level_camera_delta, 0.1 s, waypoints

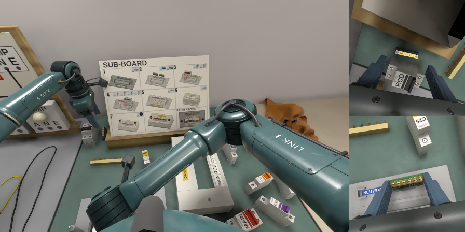R -120 484 189, -5 87 49, 99 -3 16, 56. L -313 437 457, 10 99 4, 30 1 -95, 71. Base. Head -7 43. Camera 542, 0 68 73, 100 0 0

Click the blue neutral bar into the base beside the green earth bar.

R500513493499499500490 L500538500 B501499500 E500500
